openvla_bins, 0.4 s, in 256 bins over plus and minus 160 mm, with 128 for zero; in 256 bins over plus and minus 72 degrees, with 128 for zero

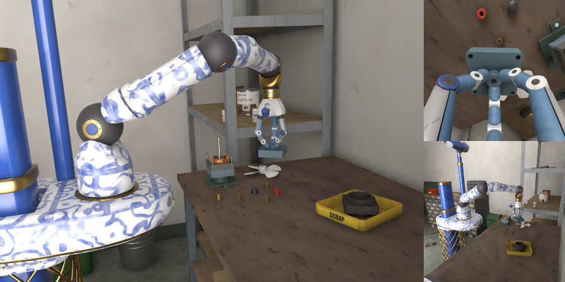R 199 7 1232, 6 98 21, -64 -12 76, 18, tips 0 -17 146, 14 8 146, -15 9 146. Base. Camera 420, -5 -98 -21

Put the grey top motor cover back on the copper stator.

64 88 136 127 102 122 6 128 128 128 128 128 128 128 127 129 128 128 128
